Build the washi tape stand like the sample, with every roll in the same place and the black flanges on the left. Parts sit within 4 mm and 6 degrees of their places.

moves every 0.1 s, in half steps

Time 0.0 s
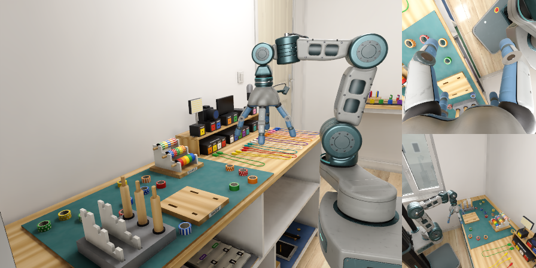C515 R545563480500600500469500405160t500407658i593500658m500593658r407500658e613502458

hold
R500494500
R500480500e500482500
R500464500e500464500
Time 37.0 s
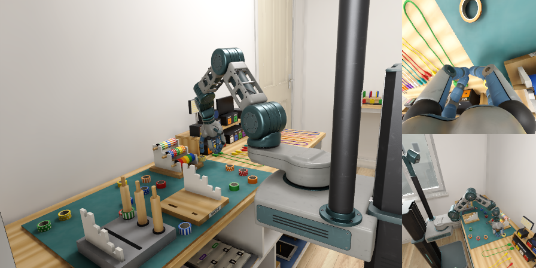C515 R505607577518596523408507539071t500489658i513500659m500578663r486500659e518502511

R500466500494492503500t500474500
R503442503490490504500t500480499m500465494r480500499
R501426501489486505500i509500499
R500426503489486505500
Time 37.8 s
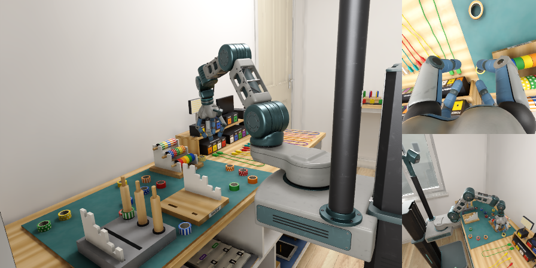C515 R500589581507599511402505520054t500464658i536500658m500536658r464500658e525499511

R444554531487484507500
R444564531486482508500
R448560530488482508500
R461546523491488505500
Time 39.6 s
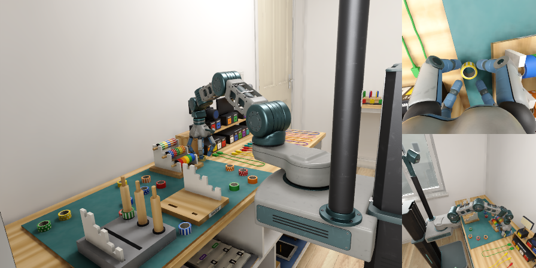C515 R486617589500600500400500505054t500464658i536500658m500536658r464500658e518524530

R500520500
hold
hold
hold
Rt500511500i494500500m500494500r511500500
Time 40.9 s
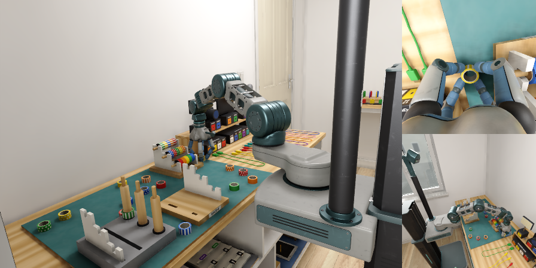C515 R486620589500600500400500505035t500475657i528500657m500529657r475500657e518525530

R500474500500498500500r508500497
R499450496
R496424490500496500500
R489412474500494500500
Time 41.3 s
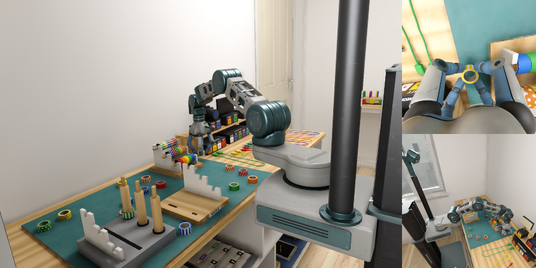C515 R486610588500600500400500504034t500475657i528500657m500529657r475500657e519520528

R481412454500494500500
R473426434499494499500t500506498i491500497m500490497r510500497
R467442419499494499500t500507498i489500496m500489496r511500496
R463460409499494499500t500507497r512500495
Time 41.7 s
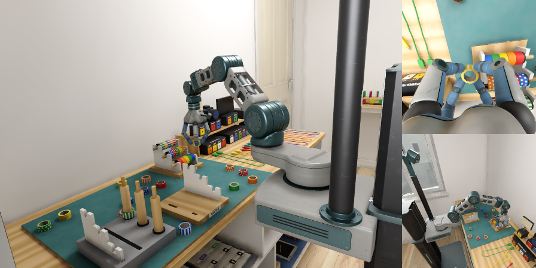C515 R481594575500600500400500499034t500475657i528500657m500528657r475500657e518507517

R461470401499494499500
R461474401497494500500t500506498i491500497m500491497r510500496
R461474401499494501500t500504498i493500497m500493497r507500497
R461476401t500505498i492501497m501491497r509501497
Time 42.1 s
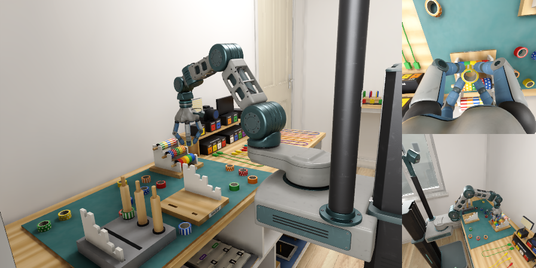C515 R472588554499600500400499495034t500475657i528500657m500528657r475500657e516497503

R460476400499496499500t500505498i493501497m501492497r507501497
R460474403499494499500m501492497
R461474404499494499500m501492497
R461474401499494499500i492501497m501492497r509501496
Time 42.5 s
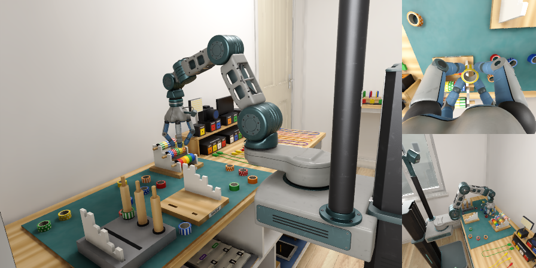C515 R464582533500600500400500491034t500475657i528500657m500528657r475500657e515492489

R461476401500494500500i493501498m501492497r508501497
R461476401500494500500
R461474401497494500500
R460476403497494500500
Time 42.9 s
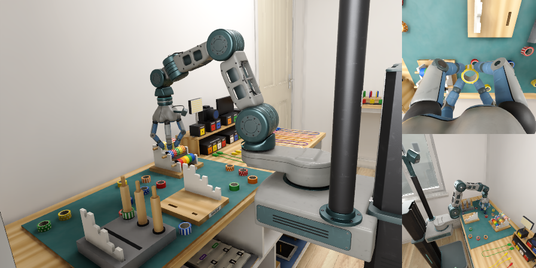C515 R457578515500600501401500488034t500475657i528500657m500528657r475500657e514489477

R460478403500496500500i492501497m501492497r509501496
R461478401500496500500i492501497m501492497r508501497
R461480401500494500500
R460482403499494499500
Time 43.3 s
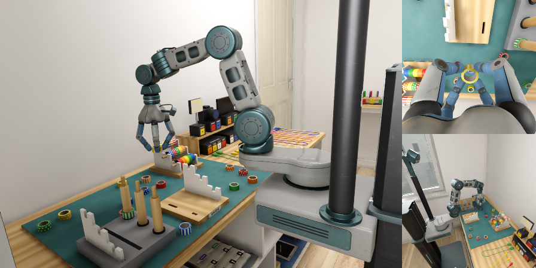C515 R447573491500600500401500483034t500475657i528500657m500529657r475500657e513488467

R460486400499494499500
R460488400500494500500
R460490400499494501500
R460492400499494501500
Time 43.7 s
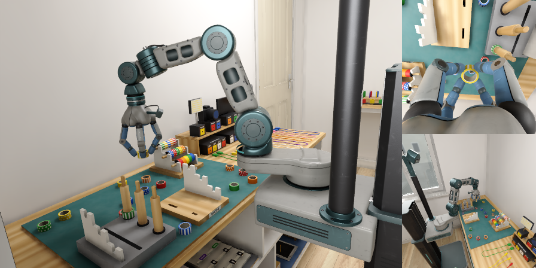C515 R438570470500600500402500479034t500475657i528500657m500529657r475500657e508489459

R460496400500494500500
R463498406
R467500416500496500500
R475508436499496501500i492501497m501492497r508501497
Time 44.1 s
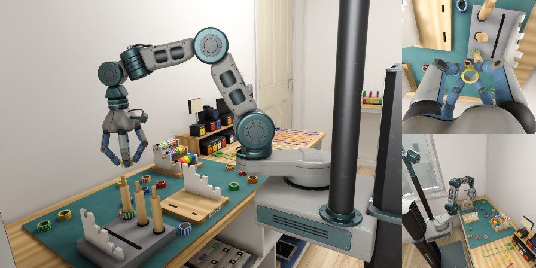C515 R430569450500600500403501476034t500475657i528500657m500529657r475500657e501491450

R485518461499496501500i492501497m501492497r508501497
R493518484i492501497m501492497r508501497
Ri492501497m501492497r508501497
R500502500i492501497m501492497r508501497
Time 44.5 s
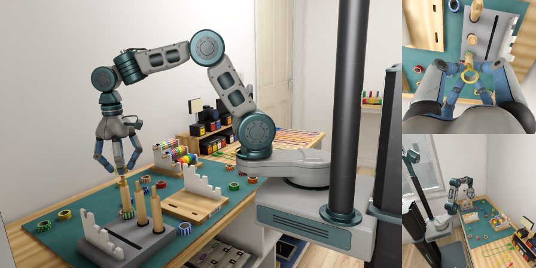C515 R428572445500600500403500474034t500475657i528500657m500529657r475500657e499492447

Ri492501497m501492497r508501497
Ri492501497m501492497r508501497
Ri492501497m501492497r508501497
Ri492501497m502492497r508501497
Ri492501497m502492497r508501497
Ri492501497m502492497r508501497
Ri492501497m502492497r508501497
Ri492501497m502492497r508501497
Ri492501497m502492497r508501497
R500502500i492501497m502492497r508501497
R501520501i492501497m502492497r508501497
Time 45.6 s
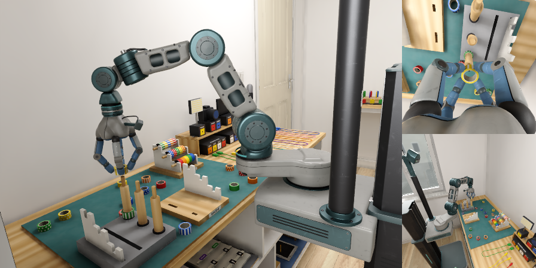C515 R428572445500600500403500474034t500475657i528500657m500529657r475500657e499492448

R500538503i492501497m502492497r508501497
R501552504t500504499i492501497m502492497r508501497
R500556503i492501497m502492497r508501497
R501554501t500505498i492501497m502491496r508501496
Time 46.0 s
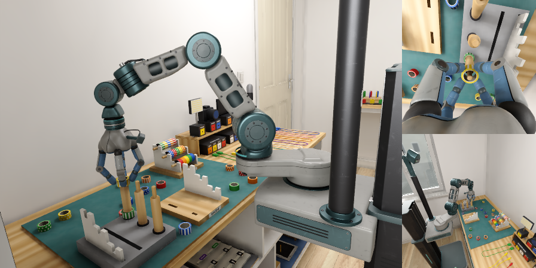C515 R428584445500600500403500474035t500475657i528500657m500528657r475500657e496493448

R501550499t500506497i490502496m502490496r510502496
R500548500t500505498i492501497m502491497r508501497
R500548500i492501497m502492497r507501497
R500548500i492501497m502492497r507501497
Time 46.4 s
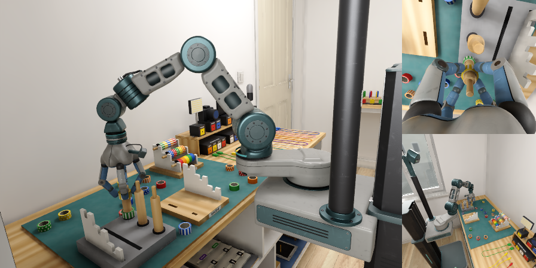C515 R428594445500600500403500474034t500475657i528500657m500528657r475500657e493496448

R501548501i492501497m502492497r508501497
R501542501i492502497m502491497r508502497
R500536500i492501497m502492497r508501497
R501522499i492502497m502492497r508502497
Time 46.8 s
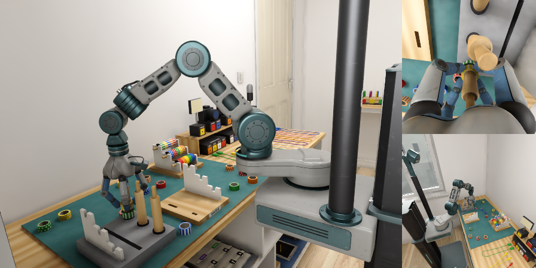C515 R428603445500600500403500474034t500475657i528500657m500528657r475500657e489498448

Ri492502497m502492497r508502497
Ri492502497m502492497r508502497
Ri492502497m502492497r508502497
Rt500503499i494501498m502494498r506501498
Rt500501499i498500499m501498499r502500499
Rt500499500i501500500m500501500r499500500
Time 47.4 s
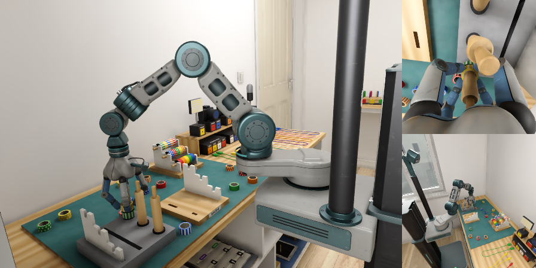C515 R428603445500600500403500474035t500475657i528500657m500529657r475500657e489498448

Rt500497500i503500500m500503500r497500500
Rt500495500i505500500m500505500r495500500
hold
Rt500496500i502500500m500501500r496500500
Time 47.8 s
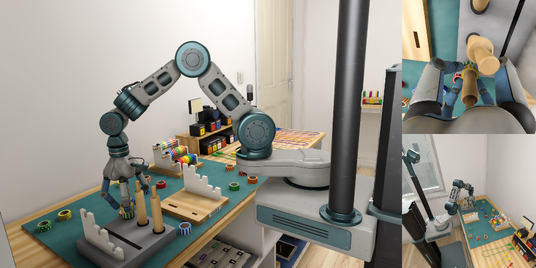C515 R428603445500600500403500474044t500470657i533500657m500533657r470500657e489498448

Rt500497500r497500500
R500496500m500499500
R500480500
R500460500r499500500
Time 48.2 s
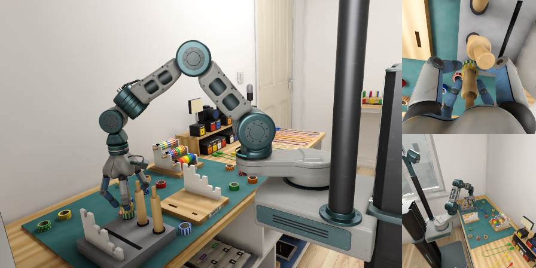C515 R428600445500600500403500474047t500467657i533500657m500533657r467500657e490498448

R501432501m500501500e527480494
R501410501
R500400500
R500406500
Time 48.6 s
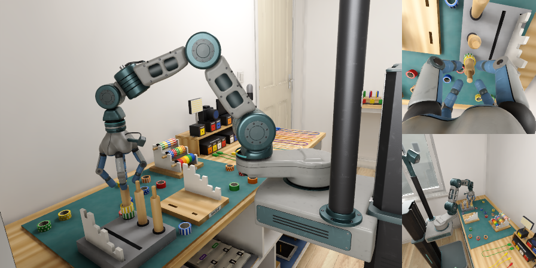C515 R428582446499600500403499474047t500467657i533500657m500534657r467500657e496493447

R500428500499494501500
R503448497498488504500
R513460496498478510500
R524464493497470514500
